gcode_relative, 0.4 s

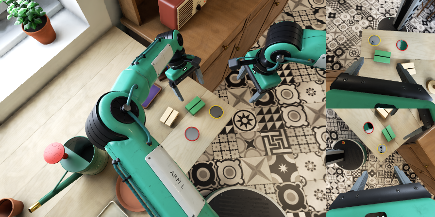R 554 191 212, -3 9 -100, 92 38 0, 78. L 599 364 95, -38 -39 -84, -72 70 -1, 98. Camera 234 383 816, 36 11 -93, 9 -99 -8

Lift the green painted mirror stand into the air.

T1 G91 G1 X0.0 Y-0.1 Z0.0
T2 G91 G1 X-1.6 Y0.0 Z-7.2 A0.0 B0.0 C0.0 S86.0
